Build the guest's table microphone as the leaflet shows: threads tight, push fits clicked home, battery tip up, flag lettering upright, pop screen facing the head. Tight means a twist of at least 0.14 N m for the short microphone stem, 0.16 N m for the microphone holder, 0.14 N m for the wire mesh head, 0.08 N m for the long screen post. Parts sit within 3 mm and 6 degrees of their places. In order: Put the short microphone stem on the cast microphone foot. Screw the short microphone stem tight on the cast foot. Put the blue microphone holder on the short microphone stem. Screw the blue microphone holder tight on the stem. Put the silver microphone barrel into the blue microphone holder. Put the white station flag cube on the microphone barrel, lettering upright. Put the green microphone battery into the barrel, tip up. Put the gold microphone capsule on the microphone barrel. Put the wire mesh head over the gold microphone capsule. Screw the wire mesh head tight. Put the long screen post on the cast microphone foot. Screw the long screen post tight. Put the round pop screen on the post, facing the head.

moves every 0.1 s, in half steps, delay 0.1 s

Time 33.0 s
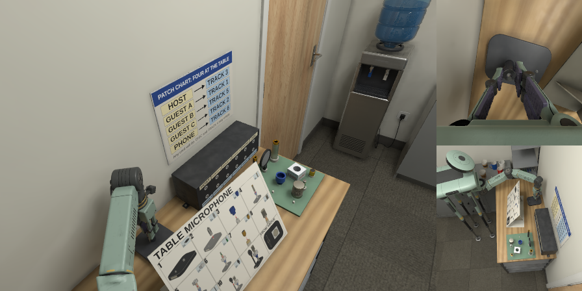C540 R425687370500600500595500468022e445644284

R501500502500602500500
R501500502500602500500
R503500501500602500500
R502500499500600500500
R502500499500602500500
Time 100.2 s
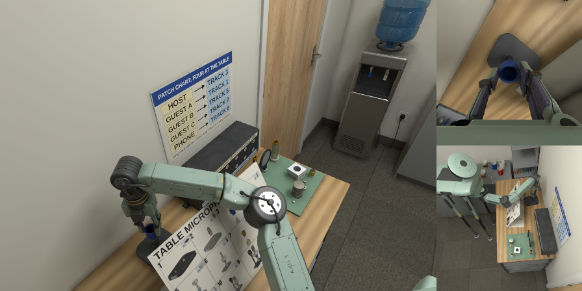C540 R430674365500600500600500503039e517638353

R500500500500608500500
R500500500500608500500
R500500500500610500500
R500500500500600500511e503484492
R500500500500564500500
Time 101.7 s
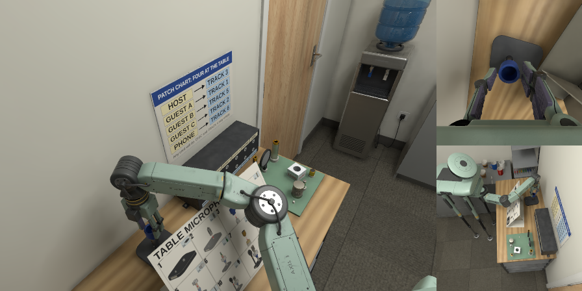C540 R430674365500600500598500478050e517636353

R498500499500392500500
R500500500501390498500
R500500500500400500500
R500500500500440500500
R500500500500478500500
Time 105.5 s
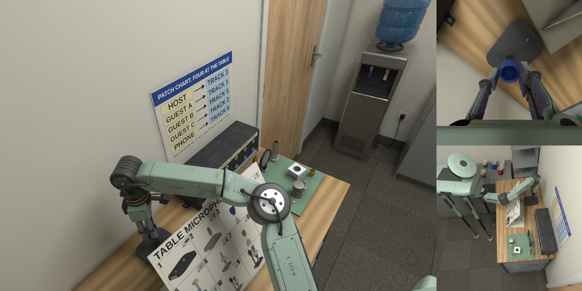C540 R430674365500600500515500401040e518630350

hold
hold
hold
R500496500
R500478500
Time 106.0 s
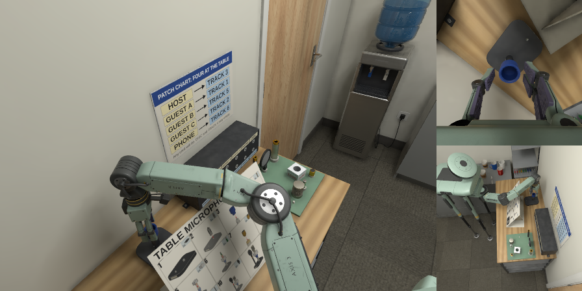C540 R430674365500600500514500401057e518630350

R502460501
R514464511504496498500
R529478528505490496500
R552482549507482493500
R567478566509478489500
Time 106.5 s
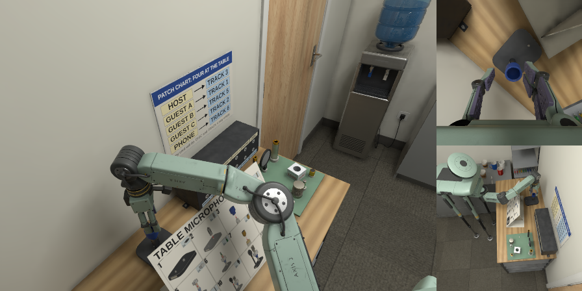C540 R433667368501600502518501402057e519627348

R575476572511476490500
R579478576512474489500
R581480578512474489500
R579482576512474489500
R579484576512474489500
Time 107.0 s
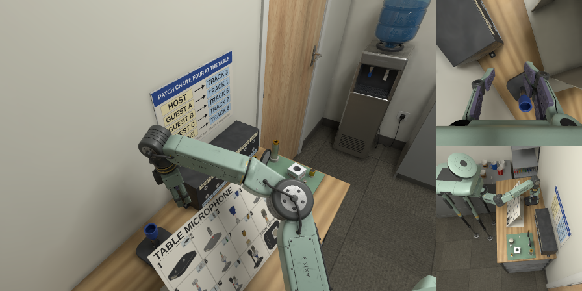C540 R456661390509599514542509410057e530624348

R581486578512474489500e541504502
R581488578512474489500e543520511
R582490576513474487490e544520509
R582492576513474487500
R583494574512474489500
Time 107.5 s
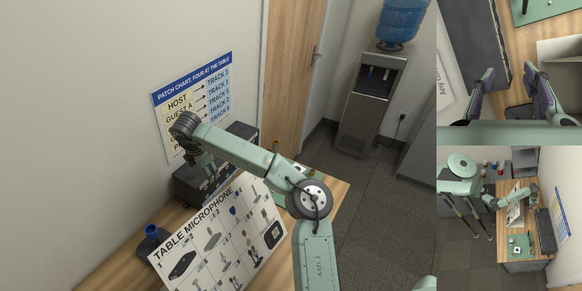C540 R478657411515595528564512424054e541627349

R583496574512474489500
R583500574512474489500e547520501
R586502574512474489500e551532506
R584506570512474489500e549524501
R583508567514474490500e551518494
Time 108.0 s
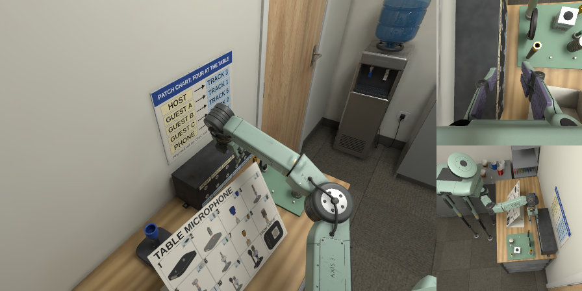C540 R501657431516590541582511444047e554631349

R585512568514474490500e552532497
R586518566512474489500e551544502
R588524563512474489500e553542498
R587528557514474490500
R587534553514474490500
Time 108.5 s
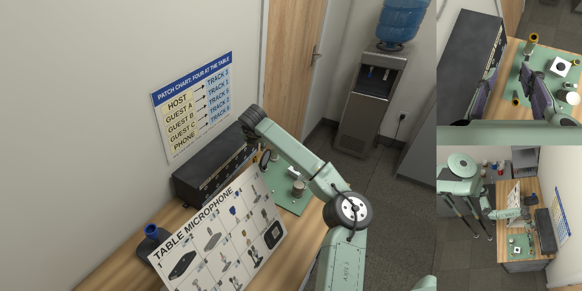C540 R522661448513584553594507465047e568640349

R583544548512474489500
R580550541511476490500
R563542528510482492500
R538530515508488495500
R517516506504494498500
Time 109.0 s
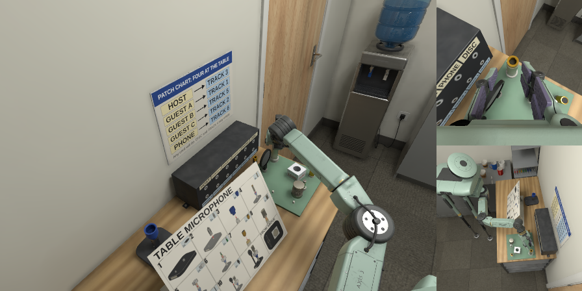C540 R545673460507576564599500488047e582650345

hold
hold
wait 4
R500510507
R501522517
R503536528
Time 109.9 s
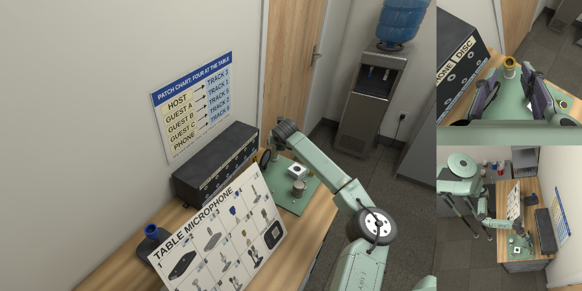C540 R547675461506576565600500490047e584652345

R505544534
R503544533
R503536528
R503522518
R501514510
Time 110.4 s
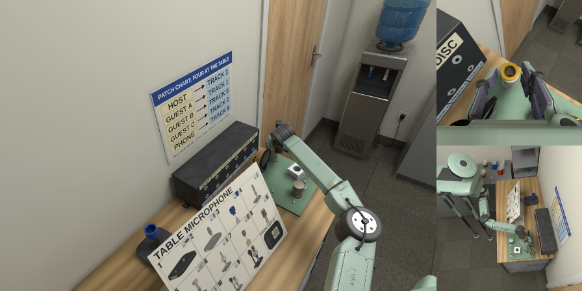C540 R547685470506576565600500490047e579657349

hold
hold
R500500500500498500474
hold
R500500500500500500500
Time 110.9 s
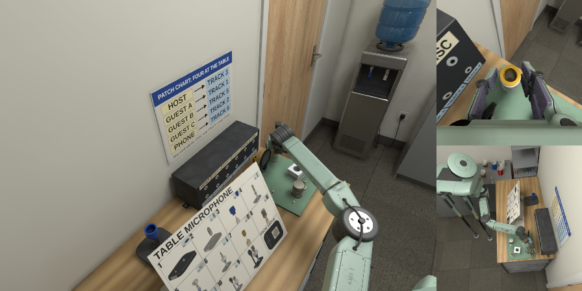C540 R547687471506576565600500490047e578658349

hold
hold
hold
hold
R497498501500500500492
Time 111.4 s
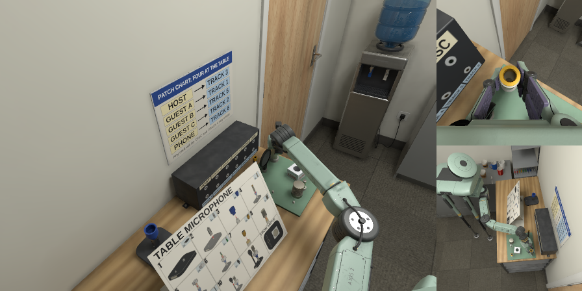C540 R548687471507576565600500490028e578658349

R498494499
R498466499
R496438500
R483442496499496502500
R468462494500494500500
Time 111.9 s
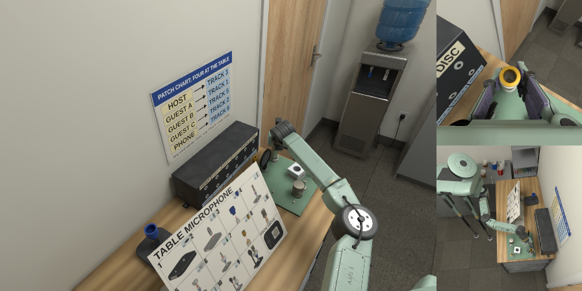C540 R547681471506576565600500491027e576655350

R443464490500490500500
R420452480500486500500
R412448468500482500500
R415454458500482500500
R415458448500482500500
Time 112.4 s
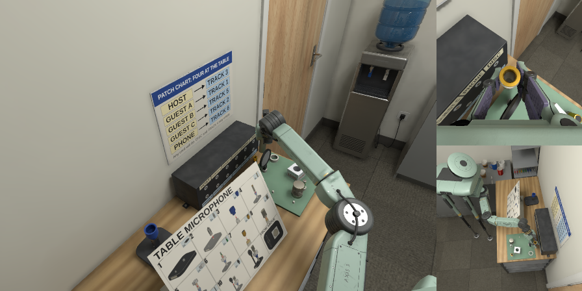C540 R530669466499576565600500502027e572649350

R415464439500482500500
R420468435500482500500
R424472430499482502500
R426478427499482502500
R423480423497480501500
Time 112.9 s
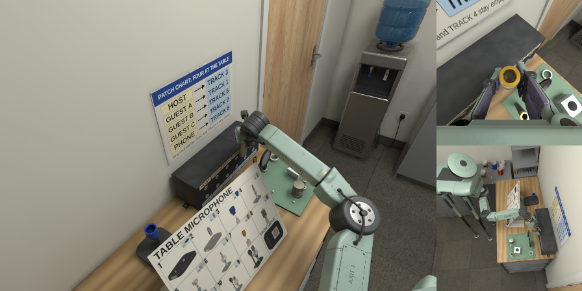C540 R508659450488575565598500519027e573644348

R424482421497480501500
R429486422500482500500
R428488419500482500500
R428488416497482501500
R427490418497480501500
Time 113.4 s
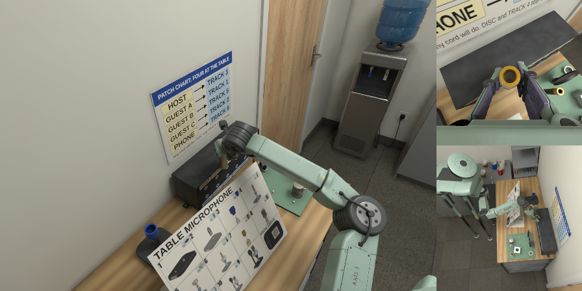C540 R488655428477575562594499535027e574640346

R430494420500480500500e487498506
R427496418500480500500
R427496421500482500500
R427496421499482502500
R424498418499480502500e464508520
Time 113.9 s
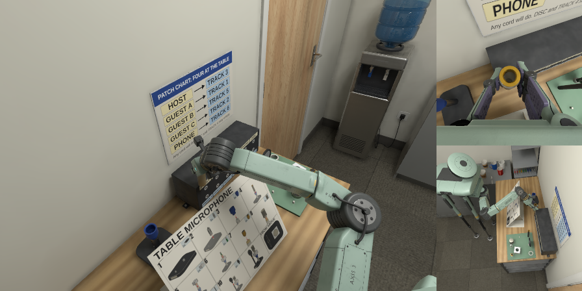C540 R468653405467575556586499552027e570638347

R426500420498480499500e453522529
R424502421498482499500e449512524
R422502422500482500500e450496516
R422500425500480500500
R423502427499480502500
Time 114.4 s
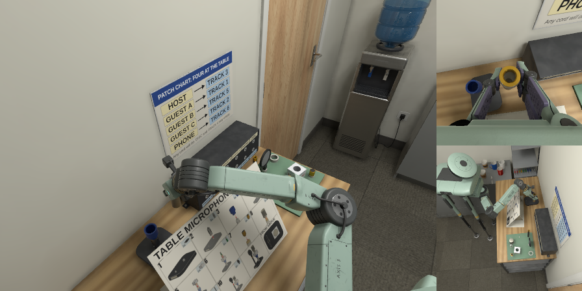C540 R447653383457576549575499566027e557639352

R425504431499482502500
R443504447500486500500
R461502464500490500500e463510510
R481500481e477516509
hold
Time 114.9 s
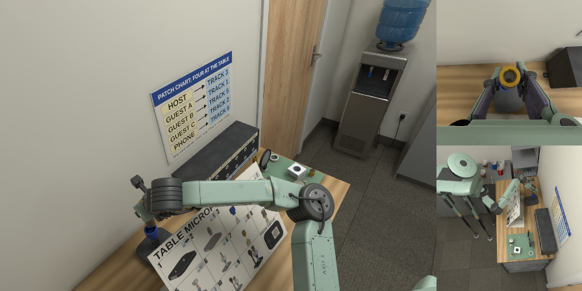C540 R430654367451576543565499576027e544638355

hold
hold
hold
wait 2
R497512501
R497524501
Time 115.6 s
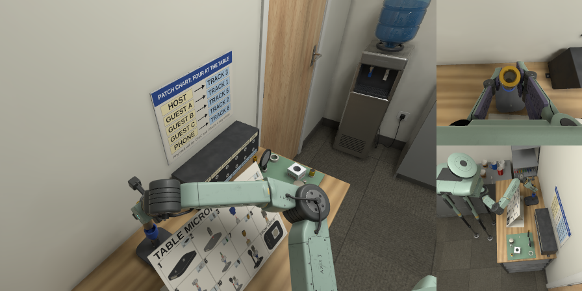C540 R429654366450576542564500576027e543639355

R498528499
R501526498
R500530500
R498536499
R498534499
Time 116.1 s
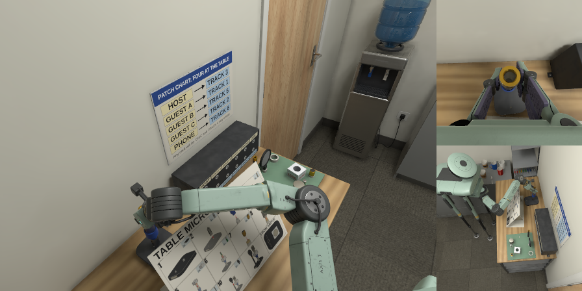C540 R429660366450575543565499576027e544642356

R499522497
R499520497
R498526499
hold
hold
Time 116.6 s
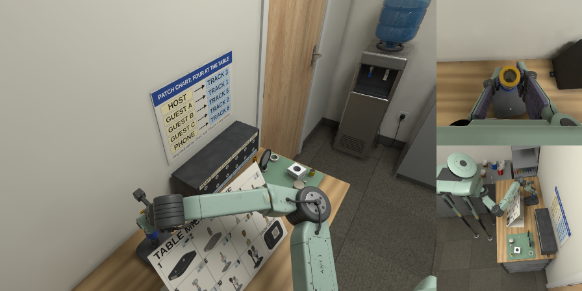C540 R429665366450575544565499576027e545643357

R497514498
R496506500
R497500498
R498494499
R498492499
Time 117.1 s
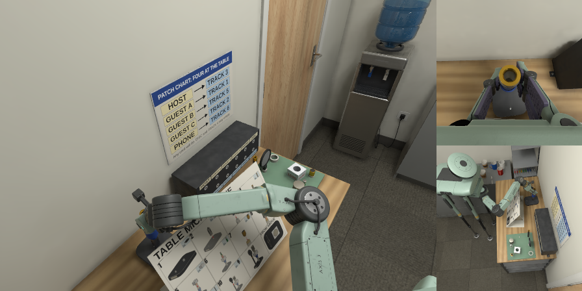C540 R429665366451575544565498576027e544643357

hold
hold
R498496499
R498500499499500502519
hold
hold
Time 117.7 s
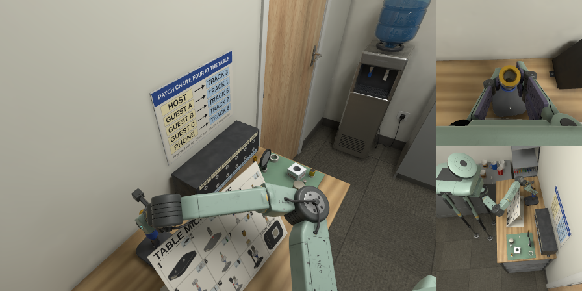C540 R429665366451576543564498576027e544643357

hold
hold
hold
R501496498
R511468490
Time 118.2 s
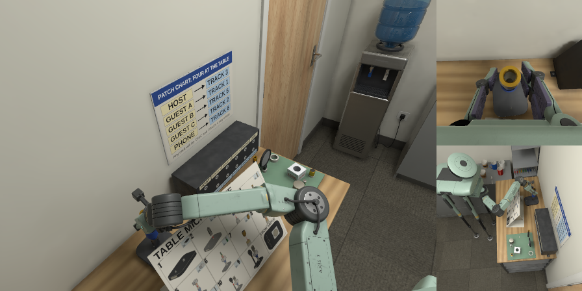C540 R429665366451576543564499576046e544643357

R517440487
R507444500
R491460518498502499500
R488456542
R496442562498504499500e475500503
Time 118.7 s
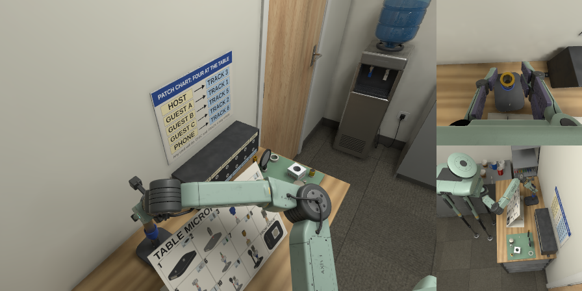C540 R430654366451576543565499576046e544638355

R519444574498506499500e483516508
R541460578e508514505
R562472577500504500500e533508500
R575484569498506499500e547510497
R583494567498506499500e554514497
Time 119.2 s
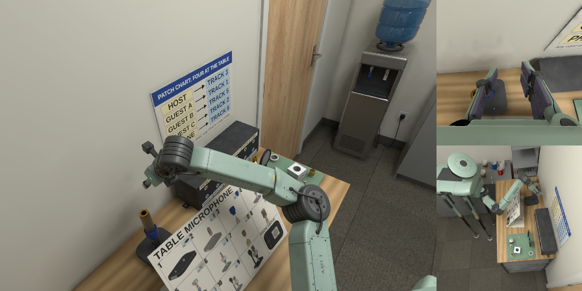C540 R440641387454578543568500573046e544640355

R585500564499504497530e557520496
R590504560499504497500
R592510553499504497500
R591514551498504499500
R592516549498504499500
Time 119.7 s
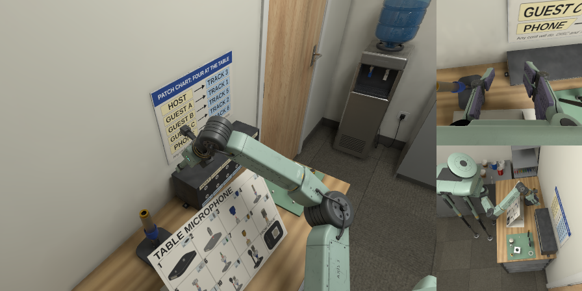C540 R461642403456579543571500571057e559645354

R595518548498504499500
R594520546499504497500
R594524543499504497500
R594524543498504499500
R593526540
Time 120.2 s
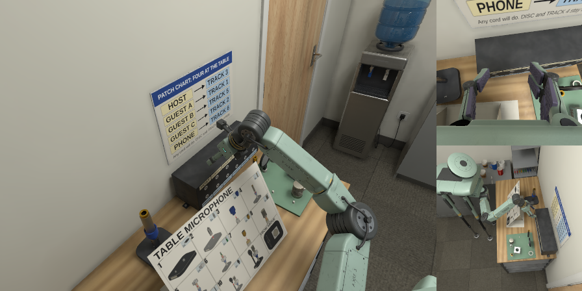C540 R490648417459580544573500568076e574652350

R592528537501504498500
R598532536499504497500e541536481
R595534534
R593534533498502499500
R594536531
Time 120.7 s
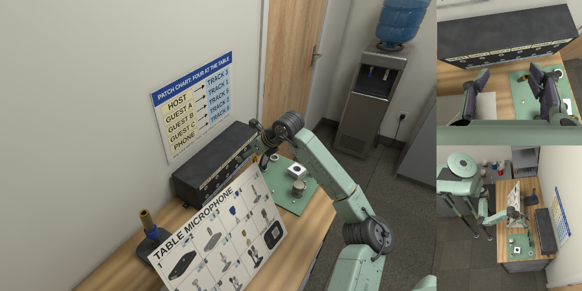C540 R516656427460580544574500567076e586660345

R596540528500504500500
R593540526
R595544525499502497500
R592544523
R593548521498502499500
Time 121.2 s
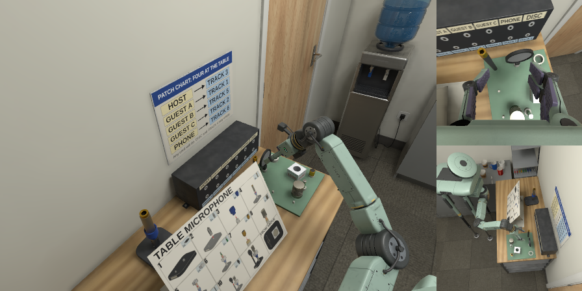C540 R539666434461581545576500565076e594668339

R593550518
R590554515
R585552511501502498500
R565540506
R541526502
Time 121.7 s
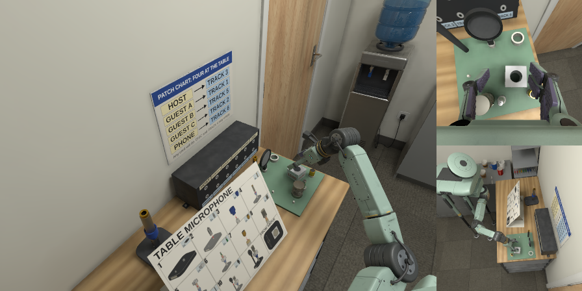C540 R566681439462581545576500565076e600675334

R521514501
hold
hold
hold
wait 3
R498510503
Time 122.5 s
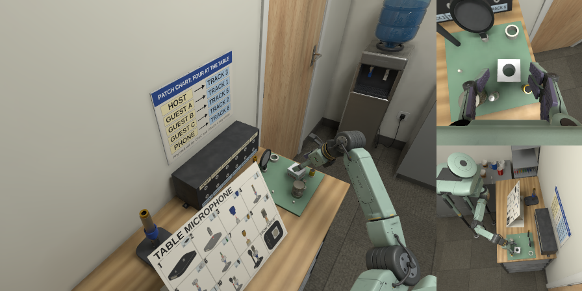C540 R570684439463581545577500564076e601676332

R494522506
R491538511
R489548514
R487548513
R491536511
